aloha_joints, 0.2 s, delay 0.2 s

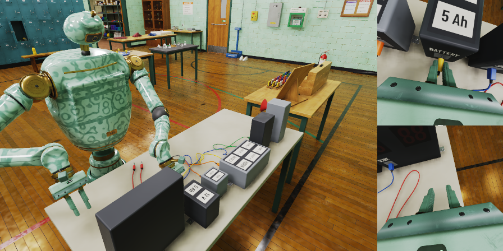R joints 29 66 -46 125 54 -77 78, 456 -317 141, 56 0 -83, 0 -100 0, 30. L joints 47 2 -56 65 28 -78 76, 605 28 53, 59 0 -81, 1 -100 1, 12. Torso joints 354. Base. Camera 1092 -475 754, -58 66 -47, 76 66 -1
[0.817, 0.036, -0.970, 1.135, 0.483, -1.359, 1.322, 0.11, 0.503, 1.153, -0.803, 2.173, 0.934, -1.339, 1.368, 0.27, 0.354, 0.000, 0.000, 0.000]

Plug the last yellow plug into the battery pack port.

[0.836, 0.024, -0.972, 1.093, 0.478, -1.324, 1.305, 0.00, 0.504, 1.151, -0.803, 2.168, 0.936, -1.338, 1.364, 0.27, 0.354, 0.000, 0.000, 0.000]
